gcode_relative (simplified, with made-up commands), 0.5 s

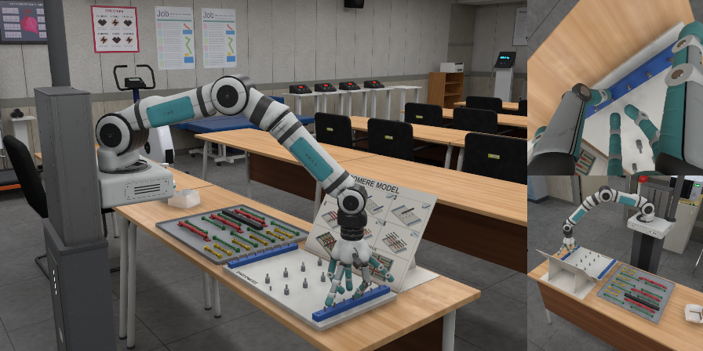R 501 -485 778, 0 -1 -100, -7 100 -1, 31, tips 0 -23 146, 112 -36 130, 14 19 146, -13 19 146, -112 -36 129. Base. Camera -332 -1440 1404, 50 83 -24, 86 -51 -1

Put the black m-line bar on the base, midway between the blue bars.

G91 G1 X13.8 Y104.5 Z20.9 A0.2 B-0.4 C-12.0 S31.6
M100 (index) -1.2 0.3 0.3
